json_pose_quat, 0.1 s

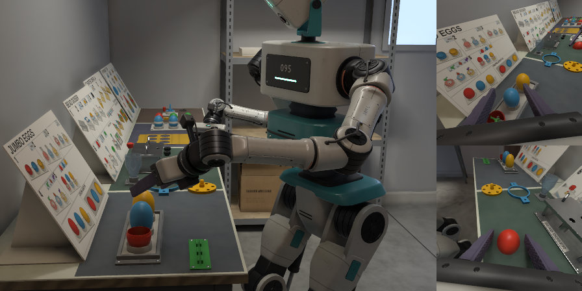R 230 -374 817, 59 51 -63, 65 -76 0, 80. L 631 121 938, 20 -83 -53, -97 -23 0, 72. Base. Camera 1081 1181 1325, -50 -83 -24, -86 51 1
{"right": {"position": [0.230, -0.374, 0.817], "rotation": [0.149, -0.847, -0.314, -0.403], "gripper": 0.080}, "left": {"position": [0.631, 0.121, 0.938], "rotation": [0.302, 0.685, -0.542, 0.382], "gripper": 0.072}, "base": [0.000, 0.000, 0.000]}

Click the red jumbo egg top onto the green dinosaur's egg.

{"right": {"rotation": [0.149, -0.847, -0.313, -0.403], "gripper": 0.049}}
